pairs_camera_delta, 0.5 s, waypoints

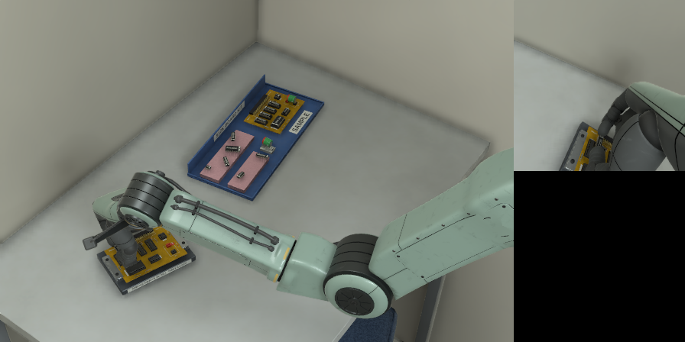R -246 142 1500, -1 72 69, -50 -60 62, 9, tips 22 35 129, 24 74 131, 8 53 80, -13 50 72. Base. Camera 1193, 1 -72 -69

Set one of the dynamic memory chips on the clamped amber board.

position x=-2 y=+4 z=+2 rotation rx=-0.1 ry=-0.5 rz=-0.4 grip=-9 thumb thumb_x=+0 thumb_y=+4 thumb_z=-2 index index_x=+0 index_y=-4 index_z=-1 middle middle_x=+0 middle_y=+0 middle_z=+0 ring ring_x=+0 ring_y=-1 ring_z=+1 | base forward=+0 left=+0 turn_left=+0.0
